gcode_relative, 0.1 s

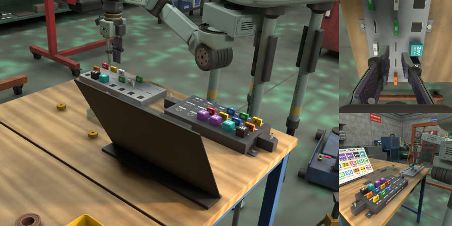R 576 -138 961, 0 1 -100, 93 37 0, 21. Base. Camera 1104 1175 1487, -45 -76 -47, -87 49 5

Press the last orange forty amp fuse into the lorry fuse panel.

G91 G1 X8.3 Y-22.1 Z-1.9
